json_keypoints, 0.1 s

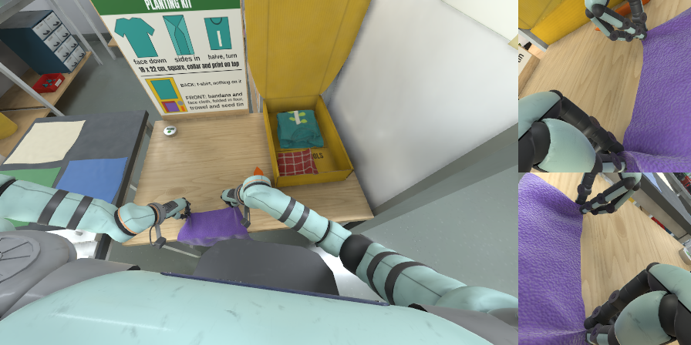R 309 134 803, 0 -1 -100, 33 94 -1, 0, tips 11 34 105, 18 40 105, 3 40 104. L 256 287 808, 0 -1 -100, -90 43 0, 0, tips 12 -31 105, 18 -43 106, 4 -42 105. Base. Head 7 55. Camera 98 11 1412, 50 6 -86, 12 -99 -1
{"right": {"points": [310.0, 134.9, 923.2, 306.1, 124.9, 803.2, 312.8, 143.7, 803.1], "thumb": [10.9, 33.7, 104.6], "index": [18.2, 40.2, 104.9], "middle": [3.0, 39.6, 104.1]}, "left": {"points": [256.2, 288.3, 928.3, 246.8, 291.7, 808.3, 264.8, 283.0, 808.3], "thumb": [12.4, -31.5, 105.1], "index": [17.7, -43.0, 105.8], "middle": [4.1, -41.7, 105.2]}, "base": [0.0, 0.0, 0.000], "head": [0.116, 0.968]}

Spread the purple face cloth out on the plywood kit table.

{"right": {"points": [312.0, 135.2, 923.4, 308.0, 125.0, 803.5, 314.8, 143.9, 803.4], "thumb": [13.7, 45.1, 100.5], "index": [16.4, 32.7, 101.4], "middle": [3.2, 38.3, 103.5]}, "left": {"points": [258.2, 288.4, 928.5, 248.8, 291.8, 808.5, 266.8, 283.1, 808.5], "thumb": [13.7, -43.9, 101.0], "index": [16.8, -34.5, 102.5], "middle": [3.7, -39.2, 103.7]}, "base": [-0.1, 0.1, 0.000]}
